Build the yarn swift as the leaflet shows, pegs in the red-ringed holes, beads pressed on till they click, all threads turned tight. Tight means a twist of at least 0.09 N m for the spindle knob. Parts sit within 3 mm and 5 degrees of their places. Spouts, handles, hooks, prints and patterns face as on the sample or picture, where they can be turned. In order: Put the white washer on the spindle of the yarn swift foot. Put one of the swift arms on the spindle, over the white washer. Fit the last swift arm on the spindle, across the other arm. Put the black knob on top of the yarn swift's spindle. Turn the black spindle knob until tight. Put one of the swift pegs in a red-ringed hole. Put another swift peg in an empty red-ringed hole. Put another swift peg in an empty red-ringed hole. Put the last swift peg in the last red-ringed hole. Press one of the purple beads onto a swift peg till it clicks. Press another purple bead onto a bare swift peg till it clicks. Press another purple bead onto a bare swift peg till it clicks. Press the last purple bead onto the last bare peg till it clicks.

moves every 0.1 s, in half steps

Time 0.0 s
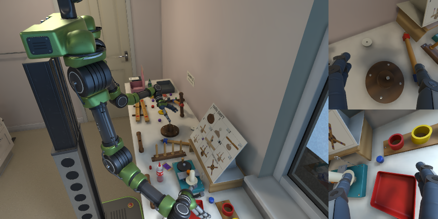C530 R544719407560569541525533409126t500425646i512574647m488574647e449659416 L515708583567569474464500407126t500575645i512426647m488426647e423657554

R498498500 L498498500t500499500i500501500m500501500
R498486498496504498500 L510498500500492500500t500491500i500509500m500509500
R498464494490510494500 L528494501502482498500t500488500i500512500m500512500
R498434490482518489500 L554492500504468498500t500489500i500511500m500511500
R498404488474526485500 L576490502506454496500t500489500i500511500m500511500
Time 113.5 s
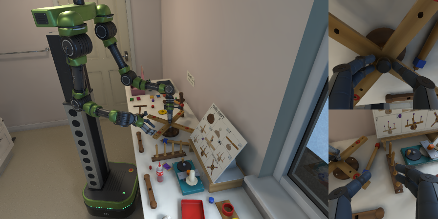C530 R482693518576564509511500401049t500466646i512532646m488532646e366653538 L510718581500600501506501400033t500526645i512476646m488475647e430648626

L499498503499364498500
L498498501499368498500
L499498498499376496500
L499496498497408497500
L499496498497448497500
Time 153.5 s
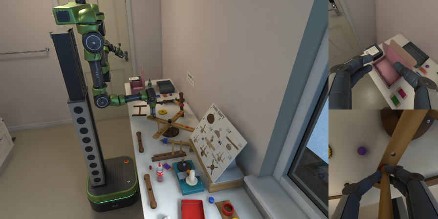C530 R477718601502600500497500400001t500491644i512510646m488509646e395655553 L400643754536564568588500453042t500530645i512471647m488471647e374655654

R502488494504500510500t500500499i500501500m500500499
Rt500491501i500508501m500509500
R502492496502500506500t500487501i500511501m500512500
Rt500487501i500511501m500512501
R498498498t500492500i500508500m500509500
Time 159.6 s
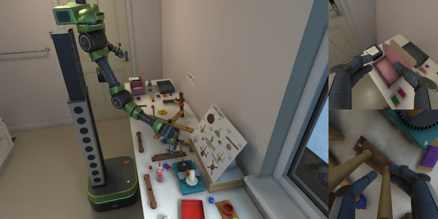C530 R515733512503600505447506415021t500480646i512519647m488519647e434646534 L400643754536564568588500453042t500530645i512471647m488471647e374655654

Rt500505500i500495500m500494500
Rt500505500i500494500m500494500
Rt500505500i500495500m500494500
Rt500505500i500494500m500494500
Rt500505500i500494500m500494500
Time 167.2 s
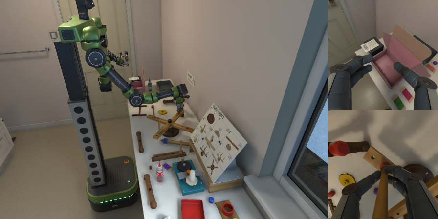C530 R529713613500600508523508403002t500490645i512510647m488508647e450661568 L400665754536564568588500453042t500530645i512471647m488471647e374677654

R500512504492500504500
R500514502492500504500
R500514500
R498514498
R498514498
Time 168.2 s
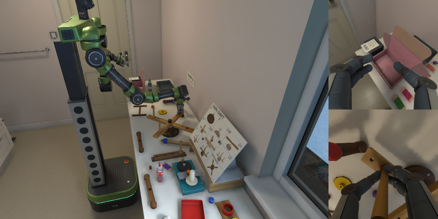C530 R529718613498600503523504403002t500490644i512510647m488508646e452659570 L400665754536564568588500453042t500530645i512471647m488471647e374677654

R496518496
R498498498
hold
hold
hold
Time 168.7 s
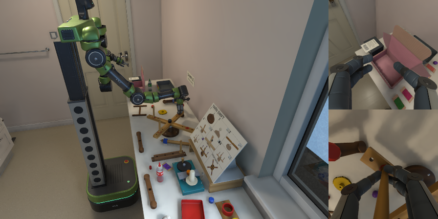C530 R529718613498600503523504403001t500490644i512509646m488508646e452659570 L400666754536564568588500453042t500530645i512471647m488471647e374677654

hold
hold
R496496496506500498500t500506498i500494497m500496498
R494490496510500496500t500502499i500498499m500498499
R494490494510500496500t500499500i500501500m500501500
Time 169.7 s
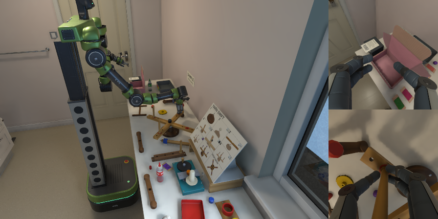C530 R529717613500600508523508403013t500484645i512515646m488514646e449661568 L400665754536564568588500453042t500530645i512471647m488471647e374677654

Rt500494501i500508500m500509501
Ri500502500m500503500
R498492500i500498500m500498500
R498482500
R498464500
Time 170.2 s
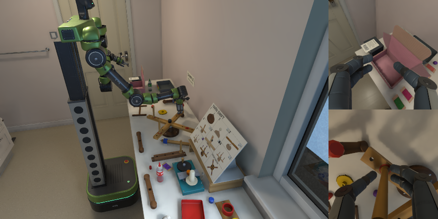C530 R529716613500600508523508403026t500478646i512521646m488521647e449661568 L400665754536564568588500453042t500530645i512471647m488471647e374677654

R498448498
R500422498
R500394498
R500382492500502500500
R500392478500504502500
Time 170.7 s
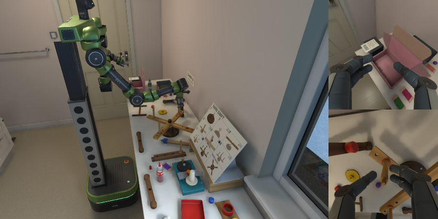C530 R529700613500600508523508403025t500478646i512521646m488521647e451660568 L400665754536564568588500453042t500530645i512471647m488471647e374677654

R497420450500512502500
R498450416500522502500
R498474384498530502500
R497490358498538502500
R497498344498542500500
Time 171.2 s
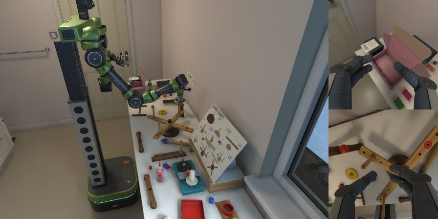C530 R529689595500600508507508401025t500478646i512521646m488521647e449662561 L400665754536564568588500453042t500530645i512471647m488471647e374677654

R497500338498544500500
R497500338498542500500
R497500338498542502500
R497504338498544502500
R497510338498544502500
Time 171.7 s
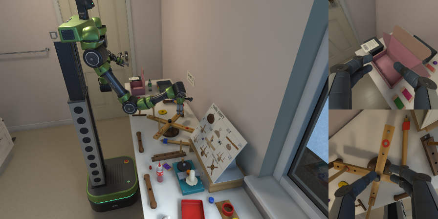C530 R529689562502600507476507403025t500478646i512521646m488521647e443666549 L400665754536564568588500453042t500530645i512471647m488471647e374677654

R497522340498544500500
R497538344498542500500
R495552350500540500500
R495560358500538502500
R496556372498534500500
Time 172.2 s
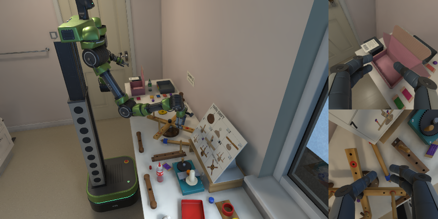C530 R529697529503600506448507415025t500478646i512521646m488521647e440667539 L400665754536564568588500453042t500530645i512471647m488471647e374677654

R498548394498528500500
R497532426498520500500
R497518460
R498506484
hold
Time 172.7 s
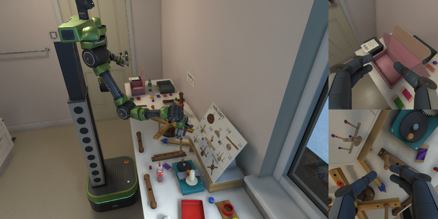C530 R528704514503600506437506423025t500478646i512521646m488521647e439666534 L400665754536564568588500453042t500530645i512471647m488471647e374677654

hold
hold
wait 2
R498496502
hold
hold
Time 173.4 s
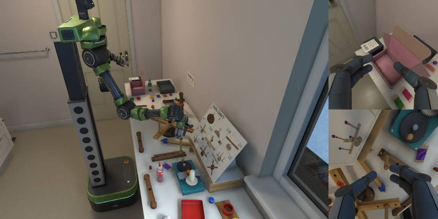C530 R529704514503600505437506423025t500478646i512521646m488521647e439666534 L400665754536564568588500453042t500530645i512471647m488471647e374677654

hold
R496520502
R494542502498502498500
R494566502
R494576502
R496584502500500500500
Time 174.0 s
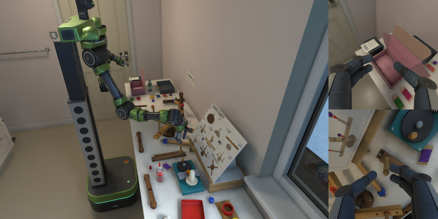C530 R528713515504600504436506423025t500478646i512521646m488521647e437667536 L400665754536564568588500453042t500530645i512471647m488471647e374677654

R496584502
R496580500
R496572500
R496558500
R498544500
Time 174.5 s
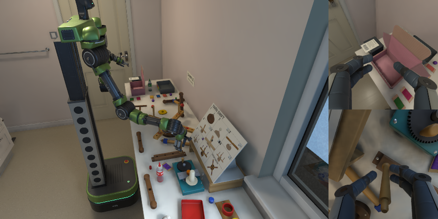C530 R528730515503600505436506423025t500478646i512521646m488521647e437667536 L400665754536564568588500453042t500530645i512471647m488471647e374677654

R498526500
hold
hold
hold
R500498500t500504500i500496500m500496500
R502498498t500505500m500495500
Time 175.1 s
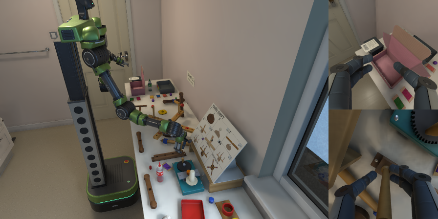C530 R528733515504600504436506423024t500479646i512520646m488520647e437667535 L400665754536564568588500453042t500530645i512471647m488471647e374677654

Rt500505500i500496500m500495500
Rt500505500i500495500m500495500
R498498500t500505500m500495500
Rt500505500i500495500m500495500
Rt500505500i500495500m500495500
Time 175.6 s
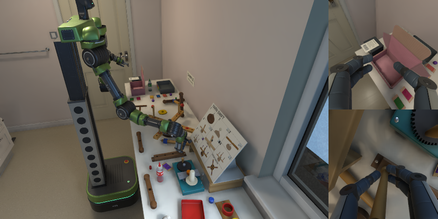C530 R528733514504600504436506423009t500487646i512514646m488513647e438667535 L400665754536564568588500453042t500530645i512471647m488471647e374677654

Rt500505500i500495500m500495500
Rt500500499i500495500m500500499
R498496500t500499499i500495500m500500499
R496488502t500502499i500499500m500497499
R496476502t500507498i500499499m500494499
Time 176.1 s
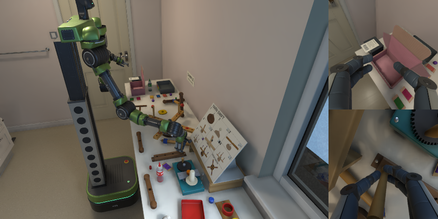C530 R528732514504600504436506423006t500487645i512508647m488512647e438667535 L400665754536564568588500453042t500530645i512471647m488471647e374677654

R496462502t500510497i500496498m500492498
R498448502i500495497
R502436512500496500500i500494497
R506426526502492500500t500506498m500492497
R515414548502488500500i500495498
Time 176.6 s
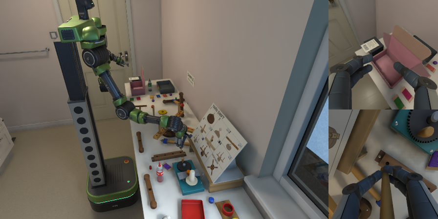C530 R529722516504600505438506422002t500490645i512508646m488511647e437667536 L400665754536564568588500453042t500530645i512471647m488471647e374677654

R521404568500484500500
R528406591500478500500
R530418611500474500500t500507497m500491496
R534444627502470500500
R539468637502468500500
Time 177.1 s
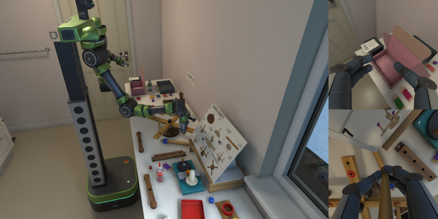C530 R535705535503600505451506413002t500490645i512508646m488511647e443666541 L400665754536564568588500453042t500530645i512471647m488471647e374677654

R539494637502468500500
R536510629500470500500
R528526603500476500500
R519534576500482500500t500508497m500491496
R509528544i500495498
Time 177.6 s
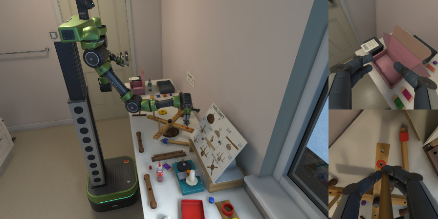C530 R542707560501600506469506405002t500490645i512508646m488511647e450662549 L400665754536564568588500453042t500530645i512471647m488471647e374677654

R502516520m500490496
hold
hold
Rt500509496
hold
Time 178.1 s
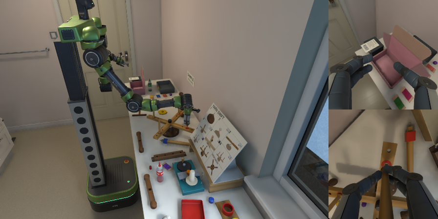C530 R542709562501600506470506405002t500491645i512508646m488511647e451662549 L400665754536564568588500453042t500530645i512471647m488471647e374677654

R498502500
R498506498498498502500
R498510498496498504500
R500510498494500504500
R500512498496500504500
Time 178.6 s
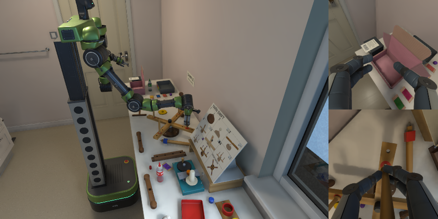C530 R543711562499600504471503404002t500491645i512508646m488511647e451661550 L400665754536564568588500453042t500530645i512471647m488471647e374677654

R498512498
R498514498
R500512498502500502500
R502512498504500506500
R502512498504500508500
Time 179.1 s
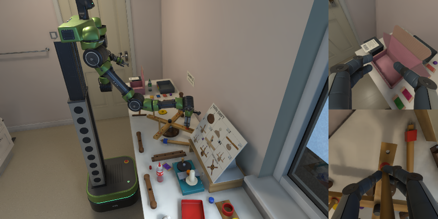C530 R543714562497600505471503404002t500491645i512508646m488511647e453660549 L400665754536564568588500453042t500530645i512471647m488471647e374677654

R502514498
R500514498m500489495
R496514500
R496514500
R496518500
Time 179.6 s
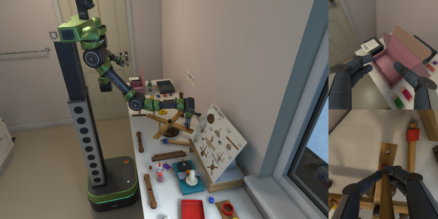C530 R543716562495600505471504404001t500491645i512508646m488511646e455659549 L400665754536564568588500453042t500530645i512471647m488471647e374677654

R496520500
R498520500
R498520498
R498518498
R496514498
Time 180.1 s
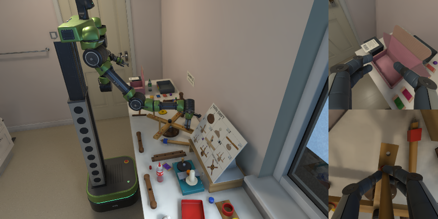C530 R543719562495600505471504404001t500491644i512508646m488511646e455658549 L400665754536564568588500453042t500530645i512471647m488471647e374677654

R498500498
hold
hold
Rt500508497i500496499
hold
hold
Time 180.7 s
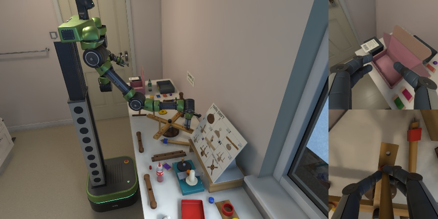C530 R543719562495600505471503404001t500491645i512508646m488511646e455659549 L400665754536564568588500453042t500530645i512471647m488471647e374677654

R496494498498502496500t500505498i500498499m500493497
R492488498496502492500t500501500i500499500m500498500
R492486498t500499500i500501500m500501500
R494490500t500498500i500502500m500502500
R496494500498500498500t500497500i500504500m500503500
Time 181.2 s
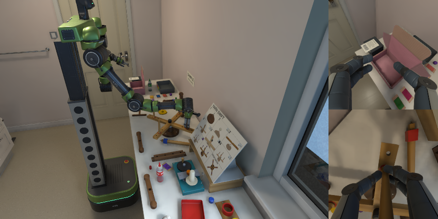C530 R542717562498600504470503405004t500489645i512509646m488512647e452661550 L400665754536564568588500453042t500530645i512471647m488471647e374677654

Rt500494500i500507500m500505500
Rt500489500i500513500m500511500
Ri500514500m500512499
Ri500513500m500511499
Ri500505500m500503500
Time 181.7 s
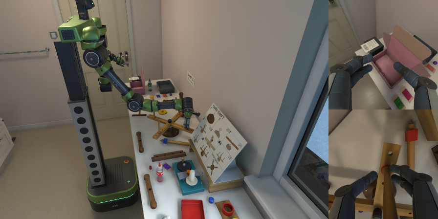C530 R542717562498600503470502405028t500479645i512523646m488524646e452661550 L400665754536564568588500453042t500530645i512471647m488471647e374677654

Ri500499501m500498501
R498494500 L500502496500502500500t500502500i500498500m500499500
R498476500m500497500 L516508484500508500500
R498448500i500498500 L535518467500518502500
R498414500 L563530445500530504500m500499500
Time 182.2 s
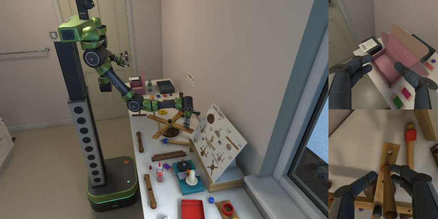C530 R542714562498600503470502405027t500478645i512523647m488522647e452661550 L403667752539564566586500449045t500531645i512469647m488470647e374677652

R498388500 L585540426502540504500
R496380498500500498500 L600548412502548506500
R488384492500498494500 L606552406502552506500
R466410479496496486500 L610554404500554506500
R441436463494494474500 L610554402500554506500
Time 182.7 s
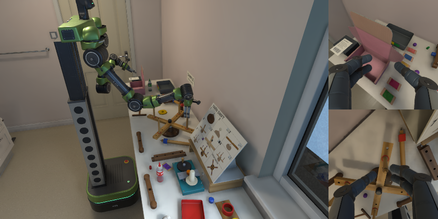C530 R541691560502600502471503404027t500478645i512522647m488522646e452661549 L424676735555566552565505424045t500532645i512469647m488469647e370675642

R415460446489490462500 L608554402500554504500
R395468432487488452500 L606554400502554504500
R381474424485486446500 L600554394502556504500
R374474420485486444500 L594556388504558506500
R374476418487486442500 L588558382504558504500
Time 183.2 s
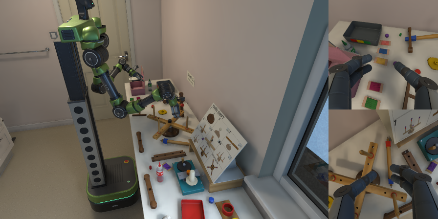C530 R521684546535594495480503402027t500478645i512522647m488522646e424674548 L446688713568568529531509405045t500532645i512469647m488469647e362675642

R376476418487486442500 L584560378504558504500
R380478420489486442500 L580560376504560504500
R387478426491488446500 L580560376504560504500
R403480438493490454500 L578558377504560504500
R425484453493492464500 L578558375504560504500
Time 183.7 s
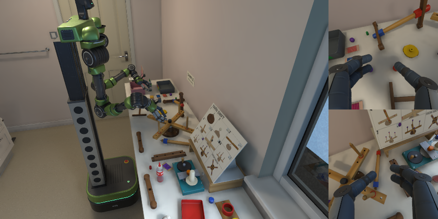C530 R498679530569572495491502400027t500478645i512522647m488522646e393677558 L463701686572569501490513401045t500532645i512469647m488469647e359676650

R453492471496496476500 L572558373506560502500
L564560369506560502500
L551560363506560500500
L543560359506560500500
L537558355506560500500
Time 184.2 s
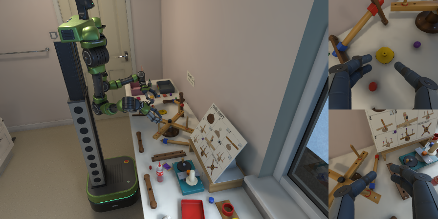C530 R492678527577564495493501400027t500478645i512522647m488522646e388676563 L476714658566571475450517415045t500532645i512469647m488469647e367677659

L535558355506558500500
R498498500 L533556359506558500500
L533554365506556498500
L528546385506548498500
L522536410504538498500
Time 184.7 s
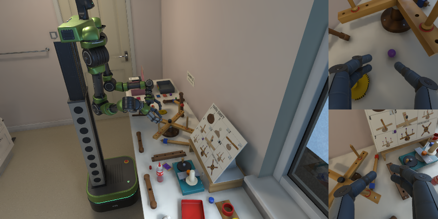C530 R493678527576564495492501400027t500478645i512522647m488522646e388676563 L483726629552573454421521443045t500532645i512469647m488469647e382677661

L513520444502524500500
hold
hold
hold
L498500500
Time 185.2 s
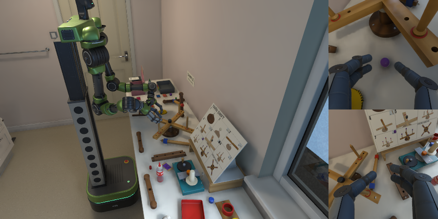C530 R492678527576564495492501400027t500478645i512522647m488522646e388676563 L485728622546573450415521452045t500532645i512469647m488469647e388676661

hold
L502510498
L506526492
L510542488
L512552486
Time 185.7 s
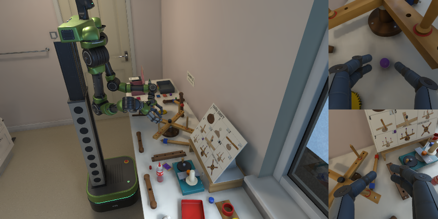C530 R492678527576564495492501400027t500478645i512522647m488522646e388676563 L486732621546573450415521452045t500532645i512469647m488469647e389676660

L512550486
L510542488502498500500
L506528492
hold
hold
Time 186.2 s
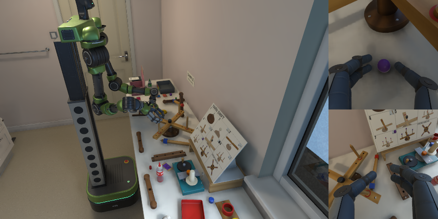C530 R492678526576564495492501400027t500478645i512522647m488522646e388676563 L488740618547573451415521451045t500531645i512469647m488469647e393675660

hold
hold
hold
Lt500496500i500505500m500505500
L498498502
L498490502t500495500i500505500m500505500
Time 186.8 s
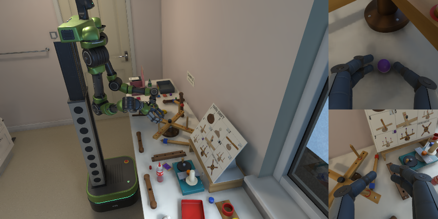C530 R492678527576564495492501400027t500478645i512522647m488522646e388676563 L488740618547574451415521451038t500528645i512473647m488473647e393675660

L498478502t500496500i500505500m500505500
L496462502t500496500i500505500m500505500
L496450500t500496500i500505500m500505500
L494434498t500496500i500505500m500505500
L492420496500496498500t500496500i500505500m500505500
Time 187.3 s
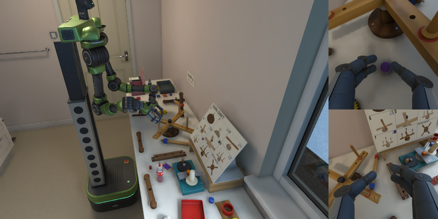C530 R492678527576564495492501400027t500478645i512522647m488522646e388676563 L488731618547574451415521451026t500523645i512479647m488480647e391675660

L488398492500494498500t500496500i500505500m500505500
L484378490500492498500t500496500i500505500m500505500
L482362488500490498500t500496500i500505500m500505500
L478358488500490500500t500496500i500505500m500505500
L474356486500488498500t500496500i500505500m500505500
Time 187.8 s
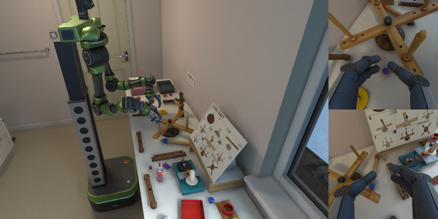C530 R492678527576564495492501400027t500478645i512522647m488522646e388676563 L485705616551573455419522446013t500517645i512486647m488487647e386676660

L468362481500484498500t500496500i500505500m500505500
L449392469500474496500t500496500i500505500m500505500
L433426459502464496500t500496500i500506500m500505500
L429460457502462496500t500496501i500506500m500505500
L437480463500466496500t500496501m500505500
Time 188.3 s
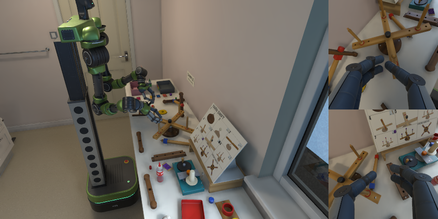C530 R492678526576564495492501400027t500478645i512522647m488522646e388676563 L474687609561573468433525430000t500511646i512494647m488494647e377677660

L460492477500478496500t500495500m500503500
L480498488t500498499
Lt500491496i500507497m500507497
Lt500482490i500515492m500515492
Lt500473483i500522487m500522487
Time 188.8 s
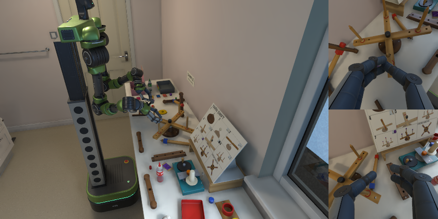C530 R493678527576564495492501400027t500478645i512522647m488522646e388676563 L471686607564572472438526426000t500504643i512499645m488499645e371677662

Lt500480488i500517491m500517491
R496498500 L488502510500496500500t500486491i500512493m500512493
L472508527498490500500t500504499i500494499m500494499
L455518553498480500500t500524503i500477502m500477502
L441528579498468500500t500526503i500471502m500471502
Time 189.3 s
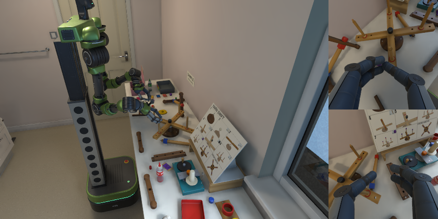C530 R493678526576564495492501400027t500478645i512522647m488522646e388676563 L466688613565572476444525421006t500512643i512489645m488489645e366677663

L448538603500460500500t500527503
L470542621500452500500t500515501i500485501m500485501
L500546632500450500500i500493500m500493500
L525546636498448500500t500502500
L541548635498448500500i500499500m500499500
